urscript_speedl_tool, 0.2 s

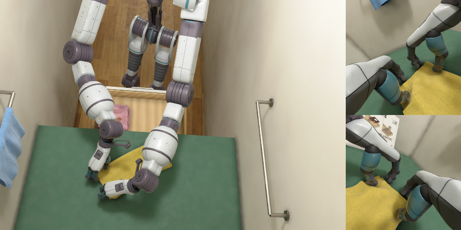R -179 1560 471, 0 99 -15, -59 -12 -80, 46, tips 21 25 153, 30 91 155, 6 91 155. L -117 1560 379, -17 98 5, 95 15 28, 36, tips 22 -31 152, 30 -88 154, 6 -87 155. Base. Camera 2385, 10 88 46, 99 -11 0

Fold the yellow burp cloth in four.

speedl(in_tool([0.002, -0.001, 0.001, 0.16, 0.00, -0.11]), a=5) # right
rq_move(152) # right
set_thumb([0.000, 0.000, 0.000]) # right
set_index([0.000, 0.000, 0.000]) # right
set_middle([0.000, 0.000, 0.000]) # right
speedl(in_tool([0.002, 0.014, 0.002, -0.14, -0.04, -0.01]), a=5) # left
rq_move(179) # left
set_thumb([0.005, 0.001, 0.004]) # left
set_index([0.000, 0.001, 0.000]) # left
set_middle([0.000, 0.012, 0.002]) # left
set_base([0.000, 0.000, 0.00])
